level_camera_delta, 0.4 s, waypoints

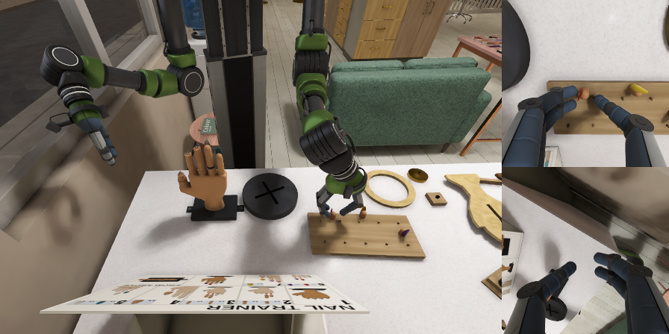R -393 412 483, 12 98 -17, -55 21 81, 25, tips 0 -22 146, 12 21 147, -12 21 147. L 210 537 385, 0 100 0, 99 0 -15, 24, tips 0 21 145, 12 -20 146, -12 -20 146. Camera 584, -2 69 72, 100 3 0

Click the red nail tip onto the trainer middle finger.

R500500500500500500501t500500500i500500500m500500500 L500513500500500500499t500500500i500500500m500500500
